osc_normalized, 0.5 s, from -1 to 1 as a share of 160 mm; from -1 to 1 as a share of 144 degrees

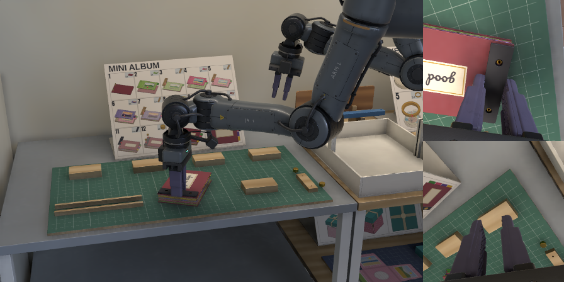R 278 -261 191, 17 0 -99, -99 0 -17, 22. L 480 141 47, 0 0 -100, -1 100 0, 23. Base. Camera 80 1380 702, 23 -90 -37, -97 -24 -1

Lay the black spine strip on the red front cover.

[0.000, 0.000, 0.000, 0.000, 0.000, 0.000, 0.54, 0.000, 0.003, -0.007, 0.000, 0.000, 0.000, 0.25, 0.000, 0.000, 0.000]
